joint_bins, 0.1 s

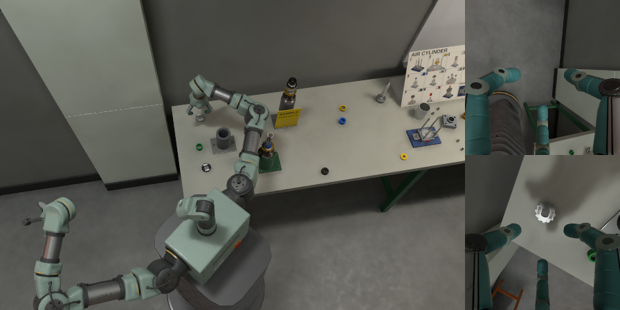R joints 78 66 -69 87 -139 112 23, 526 -493 941, 17 -7 -98, -74 65 -18, 67, tips 0 -42 147, 36 21 146, -36 21 146. L joints 134 57 -96 111 -126 123 8, 473 329 1210, 48 12 -87, 88 -6 47, 69, tips 0 42 146, 37 -21 146, -37 -21 146. Torso joints 331. Base. Camera -328 330 2692, 28 -37 -88, -77 -64 2

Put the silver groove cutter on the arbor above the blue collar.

127 122 125 110 130 129 120 122 128 128 128 128 128 128 128 128 128 128 128 128 128 128 128 128 125 128 128 128 128 128 128 128 128 128 128 128 128 128
